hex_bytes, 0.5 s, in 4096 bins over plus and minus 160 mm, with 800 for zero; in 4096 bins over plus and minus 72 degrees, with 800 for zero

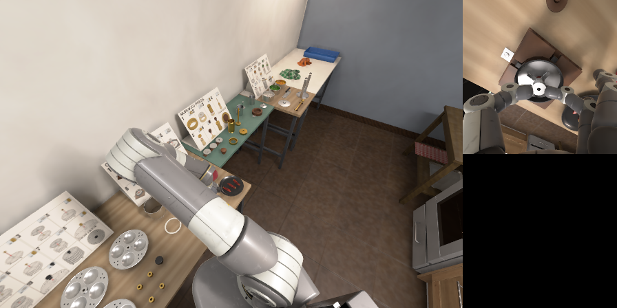R -117 921 485, 1 100 0, 2 0 100, 18, tips 0 -23 157, 30 102 173, 0 18 159, -30 101 173. Base. Camera 976, 0 74 68, 100 0 0

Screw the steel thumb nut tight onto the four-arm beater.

800800800800800800D808007338388008077FA80093387E80080E7F7800800800
